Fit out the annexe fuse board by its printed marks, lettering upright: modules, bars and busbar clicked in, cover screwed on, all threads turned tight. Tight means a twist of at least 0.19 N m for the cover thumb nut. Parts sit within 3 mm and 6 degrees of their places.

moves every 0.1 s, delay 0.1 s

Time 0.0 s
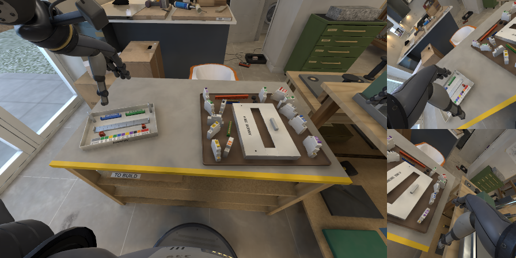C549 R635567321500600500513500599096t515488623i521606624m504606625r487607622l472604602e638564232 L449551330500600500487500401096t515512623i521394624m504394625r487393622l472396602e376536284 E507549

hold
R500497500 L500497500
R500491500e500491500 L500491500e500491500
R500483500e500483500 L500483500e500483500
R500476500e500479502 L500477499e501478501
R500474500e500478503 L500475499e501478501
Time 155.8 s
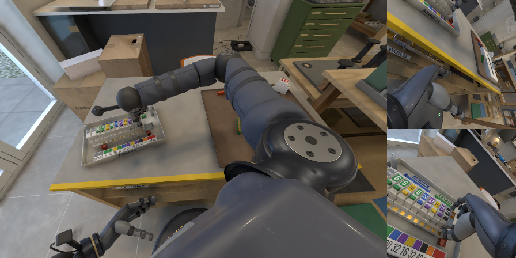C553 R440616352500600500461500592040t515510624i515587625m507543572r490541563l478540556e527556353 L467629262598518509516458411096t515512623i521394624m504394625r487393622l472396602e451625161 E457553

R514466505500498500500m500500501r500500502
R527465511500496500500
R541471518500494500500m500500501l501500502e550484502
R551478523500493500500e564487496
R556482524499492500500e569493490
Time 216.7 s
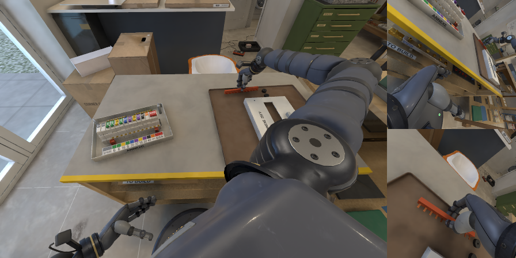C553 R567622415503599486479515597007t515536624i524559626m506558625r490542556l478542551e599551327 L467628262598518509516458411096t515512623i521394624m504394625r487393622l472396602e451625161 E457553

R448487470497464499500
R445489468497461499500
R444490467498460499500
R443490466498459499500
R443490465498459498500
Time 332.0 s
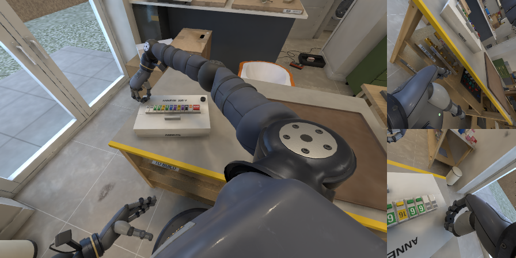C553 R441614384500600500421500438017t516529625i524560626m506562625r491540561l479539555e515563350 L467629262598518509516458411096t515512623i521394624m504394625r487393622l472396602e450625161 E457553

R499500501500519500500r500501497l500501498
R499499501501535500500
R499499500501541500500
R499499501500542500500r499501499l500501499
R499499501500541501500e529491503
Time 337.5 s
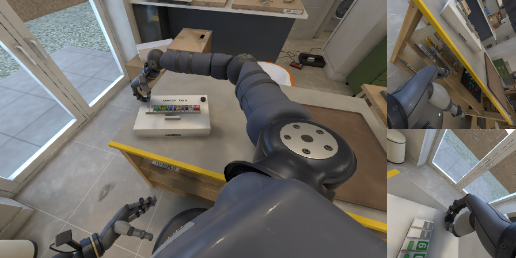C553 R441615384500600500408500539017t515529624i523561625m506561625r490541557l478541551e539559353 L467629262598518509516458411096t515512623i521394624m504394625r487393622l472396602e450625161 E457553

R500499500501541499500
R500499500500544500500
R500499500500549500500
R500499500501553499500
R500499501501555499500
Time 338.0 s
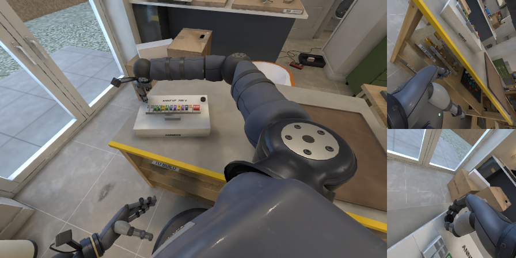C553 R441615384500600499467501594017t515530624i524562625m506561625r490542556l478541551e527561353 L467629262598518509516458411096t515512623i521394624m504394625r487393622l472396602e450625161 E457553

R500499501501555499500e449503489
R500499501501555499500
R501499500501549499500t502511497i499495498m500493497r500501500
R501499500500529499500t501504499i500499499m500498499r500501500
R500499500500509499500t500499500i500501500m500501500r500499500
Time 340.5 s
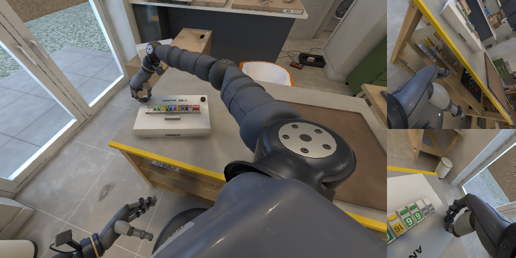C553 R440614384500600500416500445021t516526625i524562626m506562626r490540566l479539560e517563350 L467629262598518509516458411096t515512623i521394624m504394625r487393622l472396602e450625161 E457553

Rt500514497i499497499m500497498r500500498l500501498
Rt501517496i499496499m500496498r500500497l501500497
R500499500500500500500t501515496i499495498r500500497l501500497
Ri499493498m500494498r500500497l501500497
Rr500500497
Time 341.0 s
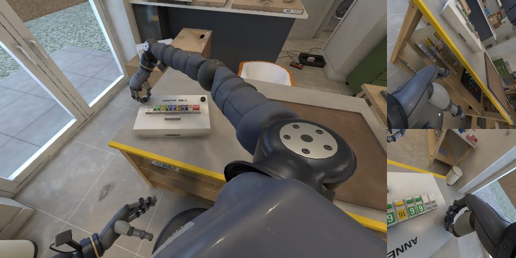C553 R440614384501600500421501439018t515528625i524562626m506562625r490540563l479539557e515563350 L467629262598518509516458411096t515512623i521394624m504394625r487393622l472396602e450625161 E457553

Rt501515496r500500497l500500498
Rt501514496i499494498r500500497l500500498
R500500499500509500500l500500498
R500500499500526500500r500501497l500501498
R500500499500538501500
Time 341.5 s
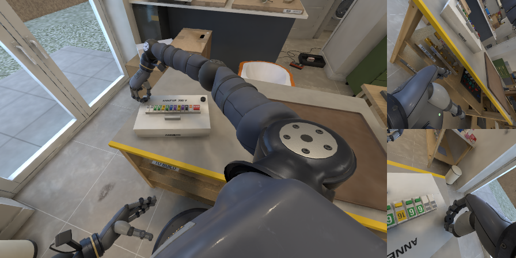C553 R441615384501600500415501448018t515528625i524561625m506561626r490540559l479539553e523564351 L467629262598518509516458411096t515512623i521394624m504394625r487393622l472396602e450625161 E457553

R500500499500541501500l500501499
R500500500500541500500t502516496i499494498m499493497r500501499l500501499
R499500500500540500500t503518495i499493498m499491496
R499500500500539501500t504519494i498492497r500501499l500501499
R500500500500538501500r499501499
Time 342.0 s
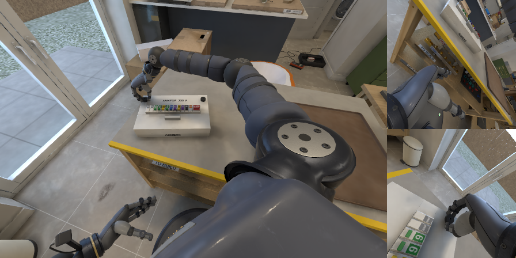C553 R441615384501600500401501513018t514528624i524561625m506562625r490542557l478541551e537563353 L467629262598518509516458411096t515512623i521394624m504394625r487393622l472396602e450625161 E457553

R500499500500539500500
R500499500500541500500t503518495r500501500
R500499500500543500500
R500499500500548500500
R500499501500552500500
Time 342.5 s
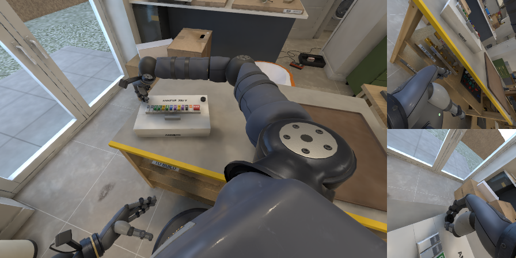C553 R441615384500600499444500583017t515529624i523562625m506562625r490543556l478542551e533562353 L467629262598518509516458411096t515512623i521394624m504394625r487393622l472396602e450625161 E457553

R500499501500554499500e456502494
R501499501500555499500
R501499500500556499500
R501499500500554499500t502516496i499493498m500492497
R501499499500536499500t501507499i500497500m500497499e464500486
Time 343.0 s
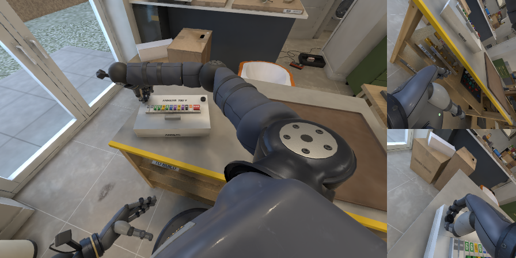C553 R441615384499600500541500591018t515529624i523561625m506562625r490543556l478542551e508565347 L467629262598518509516458411096t515512623i521394624m504394625r487393622l472396602e450625161 E457553

Rt500499500i500501500m500501500
R502499500500501499500t500498500i500502500m500502500
R501499500500497500500t500497499i499503499m500503499
R500500500499480500500t500497500i500504500m500504500
R500500500499460500500t500495500i500506500m500506500r500499502l500499503
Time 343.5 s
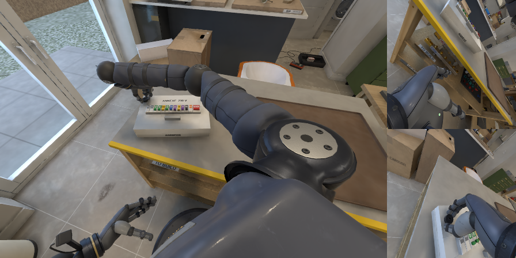C553 R441615384500600500554500584024t515526624i523564625m506565625r490543556l478542551e508564347 L467629262598518509516458411096t515512623i521394624m504394625r487393622l472396602e450625161 E457553

R501500500500449500500t500498500m500505500r500498506e548495516
R501501499500446500500i500503500r500499505l501498506
R500501499499446500500r500499503l500499504
R499500499499447500500i500501500r500500502l500500503e542497505
R499500499500450500500r500500502l500500502
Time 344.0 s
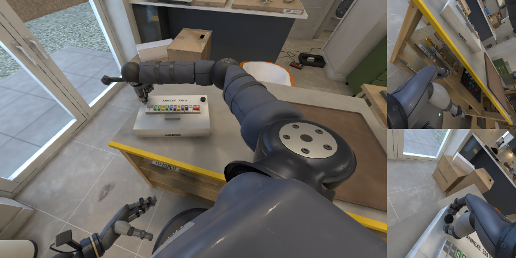C553 R441615384501600499462501593032t515523624i523570625m506570625r490541562l478540557e533563353 L467629262598518509516458411096t515512623i521394624m504394625r487393622l472396602e450625161 E457553

R500500499500454501500r500500502e524492502
R500500500499457501500r500500502
R500499501499460500500r500500502l501500501
R500500500499461500500
R499500499499461501500t500505500i500495500m501495500r500499502
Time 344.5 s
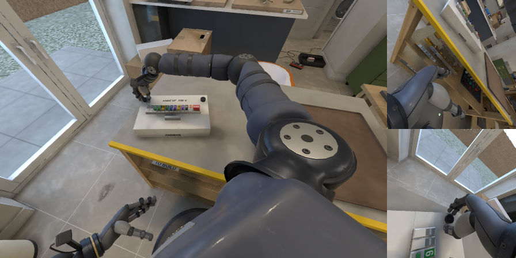C553 R441615384501600500409501541032t515523624i523570625m506570625r490541565l478539558e539561353 L467629262598518509516458411096t515512623i521394624m504394625r487393622l472396602e450625161 E457553

R500500500500461501500r500499501
R500500500500461500500t500505500i500495500m500495500
R500500500500459500500t500504500i500495500m500495500
R500501500500457500500t500499500i500495500m500495500
R499501499500463500500i500495500m500495500
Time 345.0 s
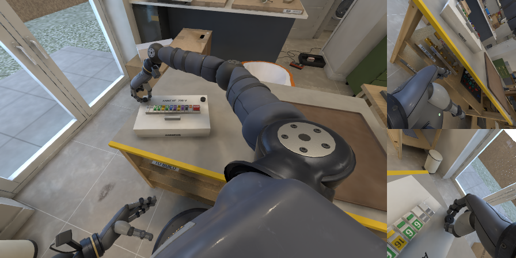C553 R441615384500600500408500461021t515528625i524564626m506564626r490540566l479540559e522565351 L467629262598518509516458411096t515512623i521394624m504394625r487393622l472396602e450625161 E457553

R500500498500480500500t500505499i500498499m500498499
Rt501515496i499497498m500497498r500500498l500500498
Rt501518495i499497498r500500497
Rt500512497i500498499r500500497l501500497
Rt501511497i500496499m499494497r500500497
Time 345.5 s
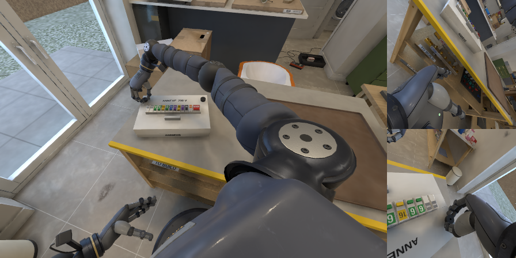C553 R441615384500600499421500439018t516529624i523561624m507563625r490540564l479540557e515564350 L466629262598518509516458411096t515512623i521394624m504394625r487393622l472396602e450625161 E457553

Rt501512497r500500497l501501498
Rt501514496i499495499m500493497r500500497l500500498
Ri499496499m500494498r500500497l500500498
R499499500500507500500t501512497i499497499m500495498r500500497l500500498
R499499500501524500500t501513497l500501498e533500508
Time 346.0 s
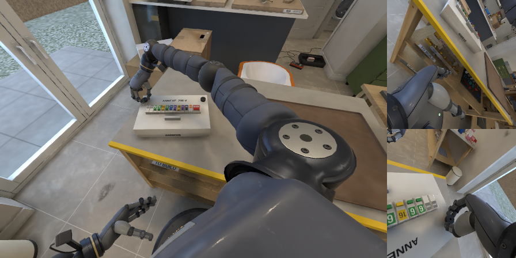C553 R441615384500600499419500442018t516529624i523560625m506563625r491540559l479540553e517564350 L467629262598518509516458411096t515512623i521394624m504394625r487393622l472396602e450625161 E457553

R499499500501537500500t500512497r499501498l500501498
R499499500500541500500
R499499501500540501500r500501499l500501499
R499499501501539501500r500501499
R499499500500539501500t501513496i499496499m500494498
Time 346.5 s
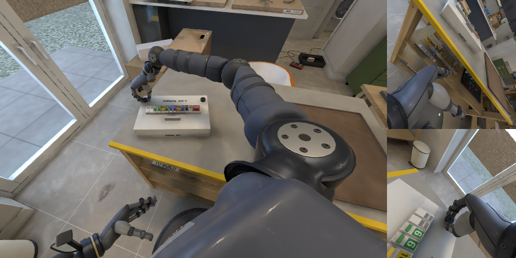C553 R440615384501600500401501510018t515529624i523561625m506563625r490541557l478542551e537563353 L467629262598518509516458411096t515512623i521394624m504394625r487393622l472396602e450625161 E457553

R499499501500538501500t501515496i499495499m500493498r500502499
R499499501500538500500t501517495i499494498m500492497
R500499501500541500500
R500499501500543500500t501514496i499495498m499493497
R500499501500547500500t502515495e475498500
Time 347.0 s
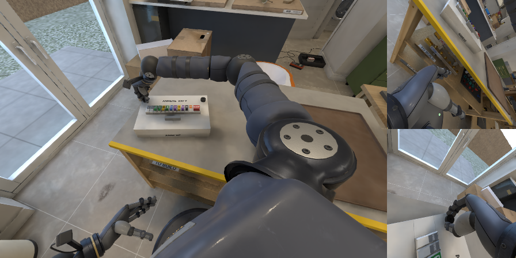C553 R440615384500600500434501575017t515529624i523560625m506563625r490543556l478542551e536561353 L467629262598518509516458411096t515512623i521394624m504394625r487393622l472396602e450625161 E457553

R500499501500551500500t502514496
R500498501501554500500t502515496m500492497
R501498501501555500500t501516495i499494498
R501498501500555500500e449502487
R501498500500555500500t501515495
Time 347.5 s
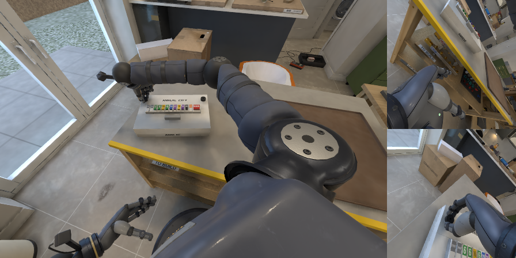C553 R441615384500600500528500596017t515529624i523560625m506563625r490543556l478542551e514562350 L467629262598518509516458411096t515512623i521394624m504394625r487393622l472396602e450625161 E457553

R501498499500539499500t500507498i500497499m500496498
R501498499500516499500t500499500i500501500m499500500
R501498499500502500500t500498500i500502500m500501500
R501498499500498500500t500497500i500503500m500503500
R500500500500484500500t500497500i500504500m500504500
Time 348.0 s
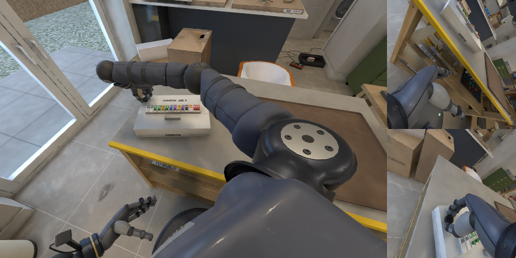C553 R441614384500600500559500581022t515527624i524563625m506565626r490543556l478542551e504563346 L467629262598518509516458411096t515512623i521394624m504394625r487393622l472396602e450625161 E457553

R499501500500463500500t500496500i500506500m500506500r500499502l500499502e535496514
R501501500500450500500r500499504l501497503
R501500500499447500500r500497505l500498505
R500500499499446500500i500502500r500499506e546495510
R499500499499446500500
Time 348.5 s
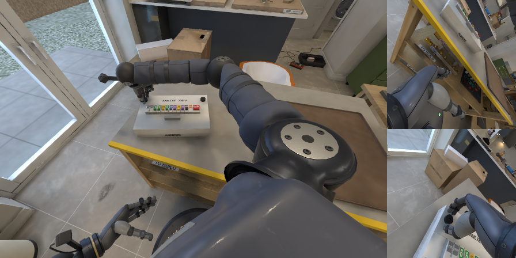C553 R440615385501600500486500599032t515523624i524569625m506571626r490540561l478539555e522561352 L466629262598518509516458411096t515512623i521394624m504394625r487393622l472396602e450624161 E457553

R499500499500449500500r499501503l501500502
R500500499500453501500r500500502e524494502
R500500500499456501500l500500502
R499499500499460501500r500499501l500500502
R499500500499462501500
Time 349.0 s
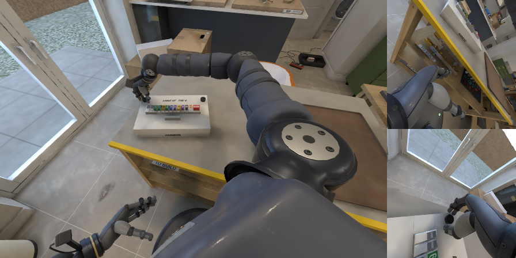C553 R440615384501600500410501544033t515523624i524570625m506571626r490540565l479539559e539559354 L467629262598518509516458411096t515512623i521394624m504394625r487393622l472396602e450625161 E457553

R500500500500463500500t500505500i500497500m500494499r500500501
R500500500500462500500
R500500500500460500500i500497501m500495500
R499500500500459500500t500501500i500497500m500496500
R500500500500458500500t500499500i500496500m500496500
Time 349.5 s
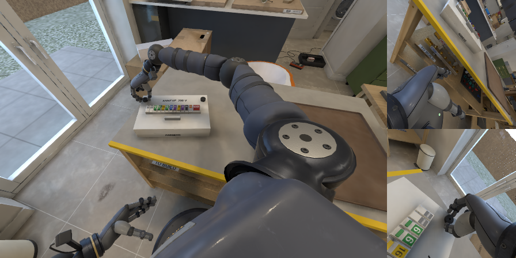C553 R440615384501600500404501473024t515527624i524567625m506564625r490540566l479539560e529564352 L467629262598518509516458411096t515512623i521394624m504394625r487393622l472396602e450625161 E457553

R500500499500460500500i500495500m500495500
R499499499500475500500m500496500
R500499499500491500500i500495500m500501500
Ri500495500
Ri500495500
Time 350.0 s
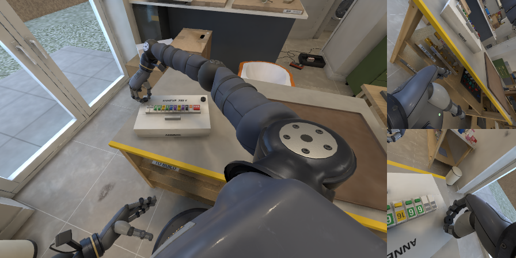C553 R440614384500600500421500439022t515524625i524560626m506562625r490540566l479539560e515563350 L467629262598518509516458411096t515512623i521394624m504394625r487393622l472396602e450625161 E457553

Rt500506499i500498499m500497499
Rt501511498i499496498m500494498r500500498l500500498
Rt501517496i498494497m500492497r500500497
Rt501513497m500495498l501500497
R500500500500503500500t501513497i499493498m500494498r500500497
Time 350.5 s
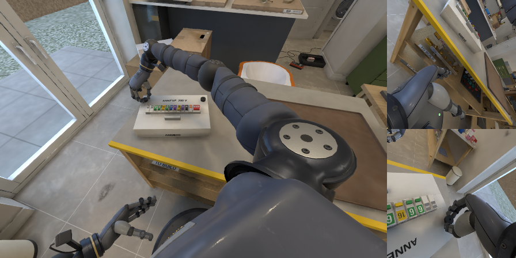C553 R440614384500600500421500439018t515527624i523560625m506560625r490540564l479539557e515563350 L467629262598518509516458411096t515512623i521394624m504394625r487393622l472396602e450625161 E457553

R500501501500518499500r500500497l501501498
R500501501500535500500r500500497l500500498
R501501501500541501500t502514497r500500497l500500498
R501501501500541501500t502515496i498492497m499493498r500500497l500500498
R501501501500541500500t503517495i498490497m499491497l500501498
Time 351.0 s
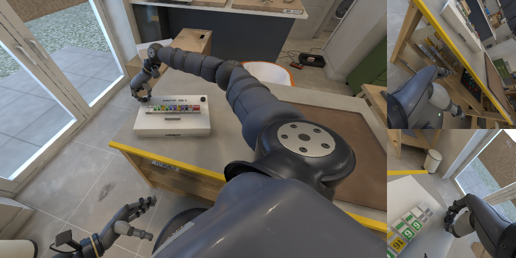C553 R440615384500600500400500492018t515527624i524560625m506560625r491540559l479540554e533565353 L466629262598518509516458411096t515512623i521394624m504394625r487393622l472396602e450625161 E457553

R501501500501540500500r500501498l500501498
R501501500501538500500l500501498
R501501500500538500500i498490496r499501498
R501501500500540500500
R501501500500542499500
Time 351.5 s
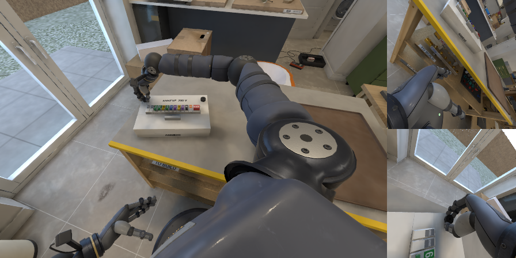C553 R441615384500600500421500561017t515528624i524560625m506560625r490541557l478541551e539562353 L467629262598518509516458411096t515512623i521394624m504394625r487393622l472396602e450625161 E457553

R501501500500546499500m500491496r500502499l500501499
R501501500500551499500
R501500500500554499500e459502495
R501500500500555499500
R501500500501555499500
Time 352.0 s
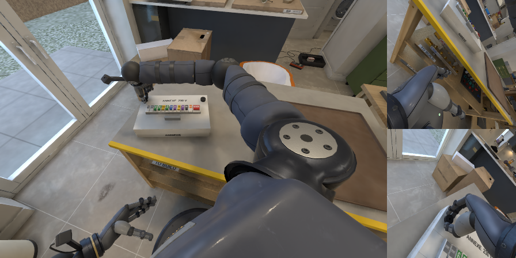C553 R441615385499600499504501600017t516527624i524560625m506559625r490543556l478542550e521564351 L467629262598518509516458411096t515512623i521394624m504394625r487393622l472396602e450625161 E457553

R501500500501555499500e447504483
R501500499500544499500t501510498i499495498m500496498
R500500499500521499500t500501500i500500501m500499500
Rt500499500i500502500m500502500
R500500499499499499500t501498500i500503500m500502500
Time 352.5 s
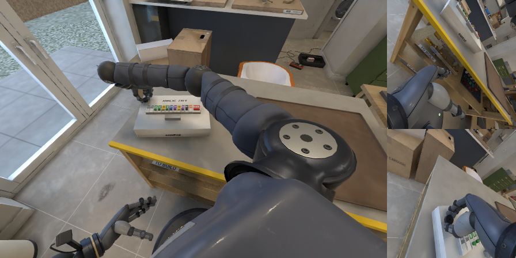C553 R441615385500600500559500581020t515525625i524561626m506561625r490543556l478542550e505565346 L467629262598518509516458411096t515512623i521394624m504394625r487393622l472396602e450625161 E457553

R500500499499488499500t501497500i500504500m500504500
R499500500500467500500t500495500i500508500m500509500r500499502l500499501e531497513
R500500500500452500500t499498500m500509500r500498504l500499503
R501500500499448500500t499500500l501498506
R500500500499447500500m500502500r500499506l501499504e548496510
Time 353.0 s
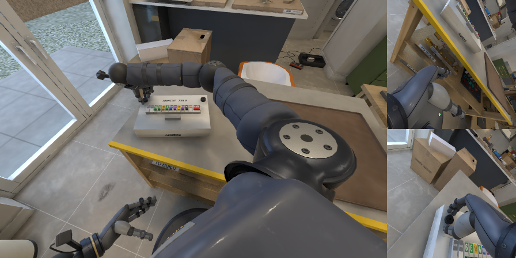C553 R441615385501600500500500600033t515522625i524570625m506571625r490541559l478541554e521564351 L466629262598518509516458411096t515512623i521394624m504394625r487393622l472396602e450625161 E457553

R499500499500446500500t500501500
R500500499500448500500m500499500r500499504l500500502
R501500499499452500500r500500502e527492503
R500499500499456501500r500500502l500500502
R499499501499459501500r500500502l500500502
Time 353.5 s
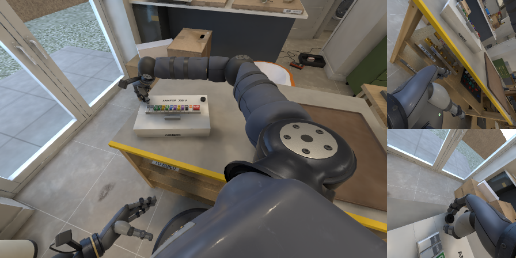C553 R440615384501600500420501559032t515523624i524570625m506571625r490540565l478540557e538560353 L467629262598518509516458411096t515512623i521394624m504394625r487393622l472396602e450625161 E457553

R500500501500461501500
R500499501500462501500t500505500i500495500m500495500l501499501
R500500500500461500500l501499501
R500501499500460500500t500505500i500495500m500495500
R499500499499459500500t500505500i500494500m500495500
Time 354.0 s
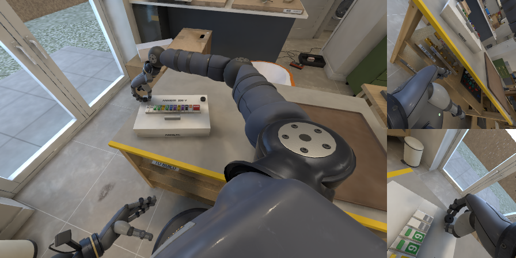C553 R440615384501600500400501497024t515527625i524566626m506566625r490540566l479539559e536563353 L467629262598518509516458411096t515512623i521394624m504394625r487393622l472396602e450625161 E457553

R500500500500458500500t499500500i500495500m500495500
R500500500500459500500i500494500m500495500
R500500499500473500500t500505499i499498499m500499499
Rt501513497i499496498m500497498r500500498l500500498
Rt502521494i499495497m500496497r500500497
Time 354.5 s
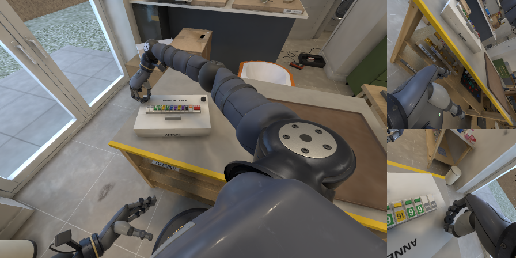C553 R441615384500600499421500439020t515526625i524561625m506562625r490540566l479539560e516564350 L467629262598518509516458411096t515512623i521394624m504394625r487393622l472396602e451625161 E457553

Rt502520494i499494498m500494497r500500497l501500497
Rt501512497i499495499m500495498r500500497
Rr500500497l501501497
Rt501514496i499494498m500494498r500500497
Rt501516495m500493498r500500497l500500498
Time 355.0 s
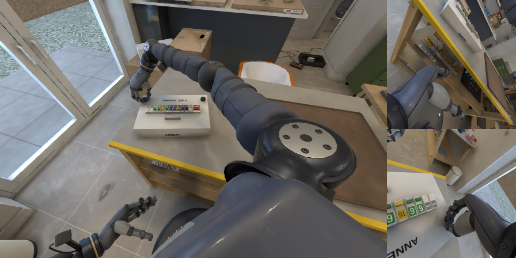C553 R441615384500600500421500439017t515529624i524561625m506562625r490540561l479540555e515564350 L467629262598518509516458411096t515512623i521394624m504394625r487393622l472396602e450625161 E457553

Rt501513496i499495498m500495498r500500497l500500498
Rl500500498
R500499500500507499500r500501498l500501498e511497502
R500499500500524499500
R500499499501537500500i499496499r499501499l500501499
R500499499501540501500r499501499l500501499
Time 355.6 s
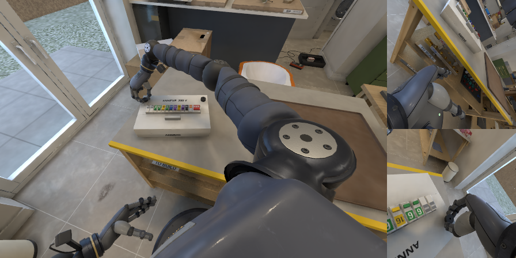C553 R441615384502600500408501460018t515529624i524561625m506563625r491541557l479541552e527564352 L467629262598518509516458411096t515512623i521394624m504394625r487393622l472396602e450625161 E457553

R499499500500539501500t502514496i499495499m500494498e533492504
R499499500500539501500t502516495i499493498m500492497r500501499
R499499499500539501500t502513497i499495499m500494498r500502499
R499499500500538501500
R500499500500538500500t503515496i499495498m499493497
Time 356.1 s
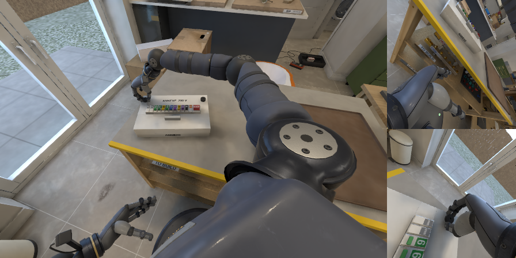C553 R441615384501600500403501525017t515529624i524561625m507563625r490542556l478541551e539561353 L467629262598518509516458411096t515512623i521394624m504394625r487393622l472396602e450625161 E457553

R500499500500540500500t503517495i499493498m499492497
R499499500500543500500
R500498501500547500500
R500499501500551499500
R500499501501554499500
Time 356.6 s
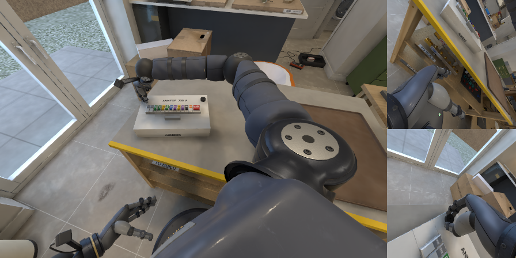C553 R441615384500600499457501590017t515530624i524561626m506563625r490543556l478541551e530561353 L467629262598518509516458411096t515512623i521394624m504394625r487393622l472396602e450625161 E457553

R500498501501555499500
R501498501500556499500e448502487
R501498501500555500500
R501498500500540499500t501508498i499497499m500496499
R501498499500518499500t501500500i500501500m500501500
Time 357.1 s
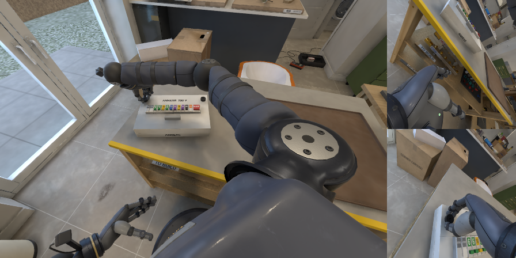C553 R441615384500600500552500585017t515529624i524561625m506563625r490543556l478541551e506563347 L467629262598518509516458411096t515512623i521394624m504394625r487393622l472396602e450625161 E457553

R501498499500503499500t501499500i500502500m500502500
R501499500499498499500t501498500i500503500m500503500
R501500500499485499500t500497500i500504500m500504500
R500500500499464500500t500494500i500508500m500505500r500499502l500499501e534495514
R501501500499450500500t500496500i500506500r500499504l500499503
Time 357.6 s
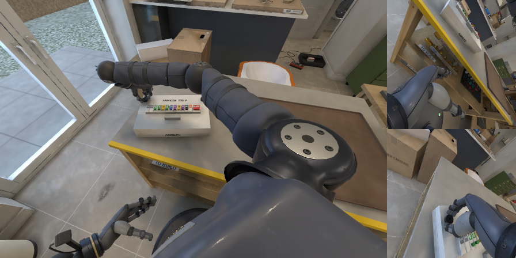C553 R441615385501600500544500590025t515526625i524565626m506567626r490543556l478541551e512562349 L467629262598518509516458410096t515512623i521394624m504394625r487393622l472396602e450625161 E457553

R501500499499447500500t500498500r500497505l501497504
R500500499499446500500m500501500r500499506l501499505
R499500499499446500500r500500504e543495506
R499500499500449501500t500501500r500501503l500500502
R500500499499454501500r500500502l500500502e525493502
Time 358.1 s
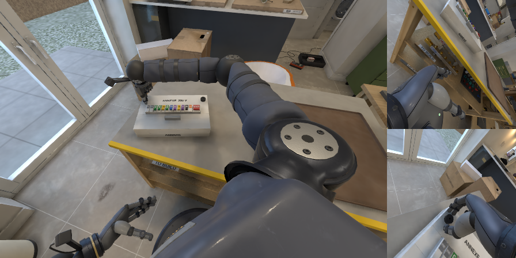C553 R441615384502600500448501585033t515522625i524570626m506570626r490541563l479539557e535560353 L467629262598518509516458411096t515512623i521394624m504394625r487393622l472396602e450624161 E457553

R500500500499457501500
R499499501499460501500r500499501l500500502
R500500500499462501500r500499501
R500500500500462500500t500506500i500494500m500495500
R500500500500462500500
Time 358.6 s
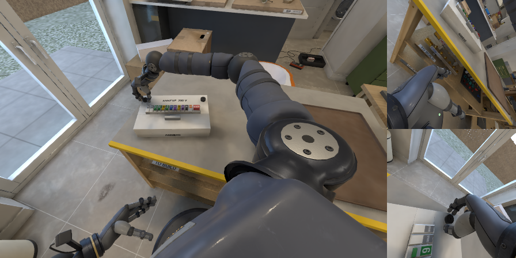C553 R441615384501600500403501524031t515524625i524570626m506570626r490540566l478539559e538561353 L467629262598518509516458411096t515512623i521394624m504394625r487393622l472396602e450625161 E457553

R499500500500461500500t500506500i500494500m500495500
R499500499500459500500t500503500i500494500m500494500
R500500500500458500500t500500499i500494500m500495500
R500500500499460500500i500494500m500494500
R500500499500475500500t499506499i499497499m500498499
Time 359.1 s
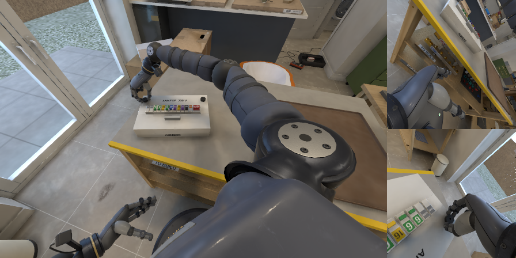C553 R440615384500600500413500451019t517527625i524561626m506562626r490540566l478539560e518564351 L467629262598518509516458411096t515512623i521394624m504394625r487393622l472396602e450625161 E457553

R500500500500491500500t499514497i499496498m500497498r500501498l501500498
Rt500522494i499495497m500495497r500500497
R500500500t500521494i499492497m500493497r500500497l501500497
Rt500519494m500492496r500500497
Ri498491497r500500497l501500497
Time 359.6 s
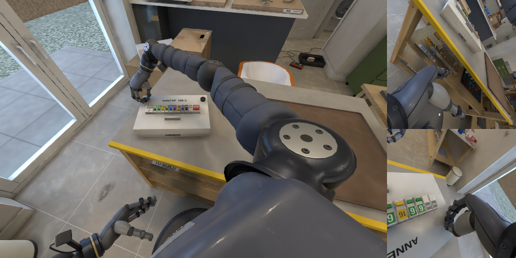C553 R441615384500600499421500439017t517529625i524560625m506562625r490540563l479539557e515563350 L467629262598518509516458411096t515512623i521394624m504394625r487393622l472396602e450625161 E457553

Rr500500497
Rr500500497l500500498
R499499500501503500500r500501497l500500498
R499500500501517500500
R499500500501533500500r499501498l500501498
